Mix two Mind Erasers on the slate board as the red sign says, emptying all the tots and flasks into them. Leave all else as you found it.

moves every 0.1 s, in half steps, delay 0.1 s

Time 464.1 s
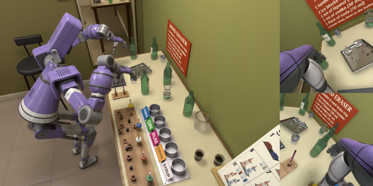C544 R468688474500600500583500556096t515488623i521606624m504606625r487607622e428685404 L450699583500600500417500444096t515512623i521394624m504394625r487393622e371677609

hold
R500494500 L500494500e502504499
R499482498e500484500 L500482500e510510493
R499468498e499470498 L499466498e513506488
R500454500e496454498 L499452498502500499500e514496485
R500446500502500499500e496444498 L500444500e512486483
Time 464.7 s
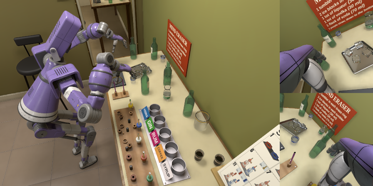C544 R468683473500600500583500556096t515488623i521606624m504606625r487607622e428682404 L450693583500600500417500444096t515512623i521394624m504394625r487393622e373678608

R498448501e495446496 L500450500e511480484
R500456500e495452496 L500456500e508476487
R500460500e495456496 L500462500e506478488
R500462500e495456496 L500462500e504478489
R500460500e495452496 L500460500e505476486
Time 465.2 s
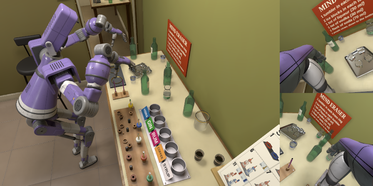C544 R468670473501600501583499556096t515488623i521606624m504606625r487607622e427668403 L450681583501600501417501444096t515512623i521394624m504394625r487393622e375673604

R500456500e492446496 L500456500e505474484
R500460500e492448496 L501462502e505478484
R501470502e494458495 L501474502e504488482
R503488500498500501500 L500492500498500501500e505506484
R503500500 L502502499e504510489
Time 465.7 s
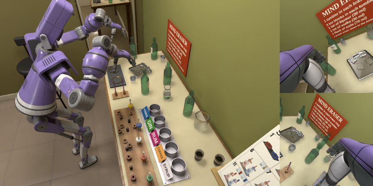C544 R468661474501600500583499556096t515488623i521606624m504606625r487607622e425655402 L450671583501600501417501444096t515512623i521394624m504394625r487393622e376667600

R500504500 Le504510495
hold
hold
hold
B502498499
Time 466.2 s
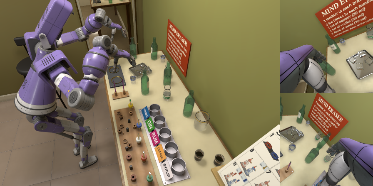C544 R468661474500600500583500556096t515488623i521606624m504606625r487607622e425654402 L450672583500600500417500444096t515512623i521394624m504394625r487393622e377669598

B505492498
B509485496
B513479494
B517474492
B520470490
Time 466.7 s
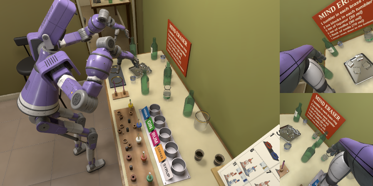C544 R475661469500600500584500555096t515488623i521606624m504606625r487607622e430654398 L458672578500600500416500445096t515512623i521394624m504394625r487393622e384669596

B522467489
B523464489
B524463489
B523465490
B522466490
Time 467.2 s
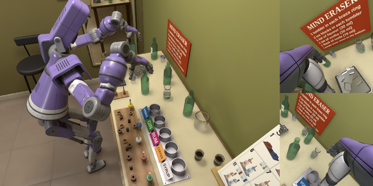C544 R494661454500600500586500552096t515488623i521606624m504606625r487607622e445654387 L482672565500600500414500448096t515512623i521394624m504394625r487393622e407669585

B519469490
B517474491
B514479493
B510485496
B505491498
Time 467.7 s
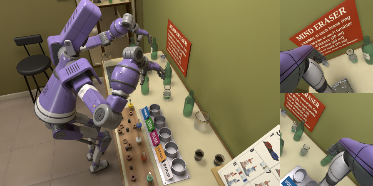C544 R508661443500600500587500549096t515488623i521606624m504606625r487607622e458654376 L499672554500600500413500451096t515512623i521394624m504394625r487393622e426669576

hold
hold
hold
R501500502
hold
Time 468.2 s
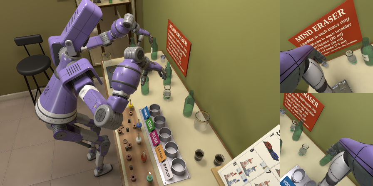C544 R509661442500600500587500549096t515488623i521606624m504606625r487607622e460654374 L500672553500600500413500451096t515512623i521394624m504394625r487393622e429669574

hold
hold
hold
hold
B499499504
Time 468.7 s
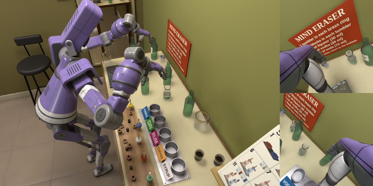C544 R509661442500600500587500549096t515488623i521606624m504606625r487607622e460654374 L501672553500600500413500451096t515512623i521394624m504394625r487393622e429669574

B498494516
B495488534
B493482550
B492479561
B492478563
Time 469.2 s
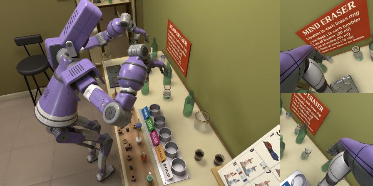C544 R513661451500600500581500558096t515488623i521606624m504606625r487607622e469654377 L492672560500600500419500442096t515512623i521394624m504394625r487393622e421669574

B492480558
B494484545
B496490528
hold
hold
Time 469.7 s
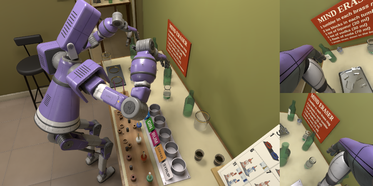C544 R516661464500600500571500570096t515488623i521606624m504606625r487607622e487654385 L478672568500600500429500429096t515512623i521394624m504394625r487393622e403669570

hold
hold
hold
hold
hold
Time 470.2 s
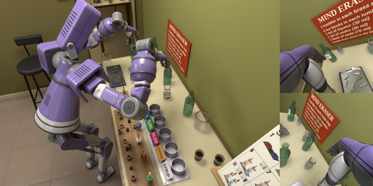C544 R516661464500600500571500570096t515488623i521606624m504606625r487607622e487654385 L478672568500600500429500430096t515512623i521394624m504394625r487393622e403669570

R503496498500504500500
R508492494502510499500
R519488488503518500500
R528486481504526499500
R538488474504532499500
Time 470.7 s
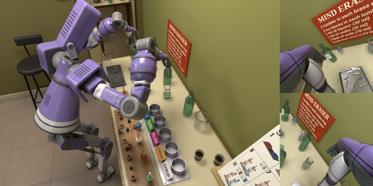C544 R519659462500600501577499563096t515488623i521606624m504606625r487607622e487653385 L478672568500600500429500430096t515512623i521394624m504394625r487393622e403669570

R546490471507536500500
R551496467507540500500
R555502467506542498500
R557510465506540498500
R558518464506540498500
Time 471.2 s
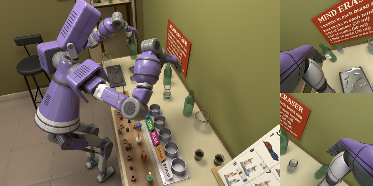C544 R532658454502600507594496533096t515488623i521606624m504606625r487607622e487655386 L478672568500600500429500430096t515512623i521394624m504394625r487393622e403669570

R561528465507540500500
R563536463506540498500
R564544462504540499500
R570554460504540499500
R572564459506540498500
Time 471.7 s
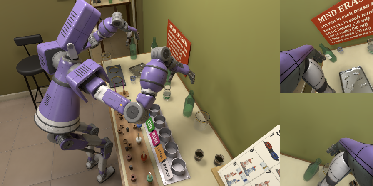C544 R548667445506599512600495497096t515488623i521606624m504606625r487607622e488664387 L478672568500600500429500430096t515512623i521394624m504394625r487393622e403669570

R570570460506540498500
R566570461506538498500
R563568463506538498500
R558566467506540498500e501498502
R556560468506540498500
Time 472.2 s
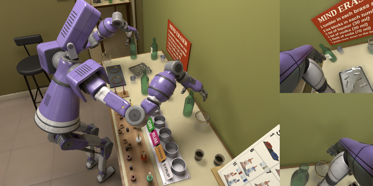C544 R566685434511598515592495462096t515488623i521606624m504606625r487607622e488672389 L478672568500600500429500430096t515512623i521394624m504394625r487393622e403669570

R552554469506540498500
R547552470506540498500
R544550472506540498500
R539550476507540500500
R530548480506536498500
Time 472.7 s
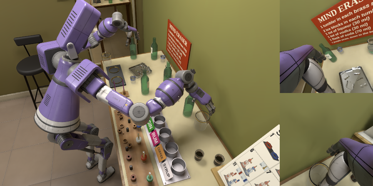C544 R579699426517597515573498431096t515488623i521606624m504606625r487607622e492673393 L478672568500600500429500430096t515512623i521394624m504394625r487393622e403669570

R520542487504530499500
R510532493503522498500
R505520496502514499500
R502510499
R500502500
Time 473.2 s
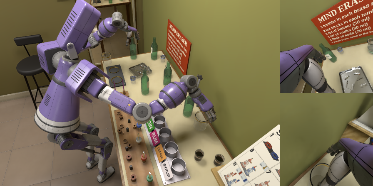C544 R583707424521597515556500417096t515488623i521606624m504606625r487607622e494680401 L478672568500600500429500430096t515512623i521394624m504394625r487393622e403669570

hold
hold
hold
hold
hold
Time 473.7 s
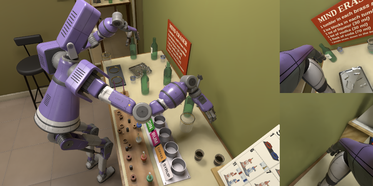C544 R583707424521597515556500417096t515488623i521606624m504606625r487607622e494680401 L478672568500600500429500430096t515512623i521394624m504394625r487393622e403669570

R500496500498498501500
R498490501495496504500
R493482500492490509500
R486476501487486512500
R473472500482482516500
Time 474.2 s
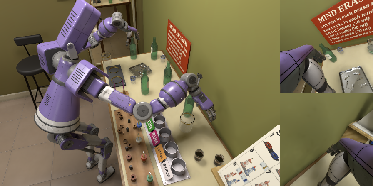C544 R581705424516598511560499420096t515488623i521606624m504606625r487607622e495679401 L478672568500600500429500430096t515512623i521394624m504394625r487393622e403669570

R458472501480478520500
R443484500478476521500
R434496499478476521500
R438512497478476521500
R448524497480478520500
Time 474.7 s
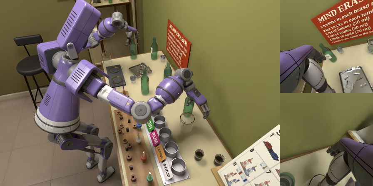C544 R568701423499600494575497434096t515488623i521606624m504606625r487607622e493674397 L478672568500600500429500430096t515512623i521394624m504394625r487393622e403669570

R463530497482480519500
R477528500485484516500
R490522500490488513500
R496516501493492508500
hold
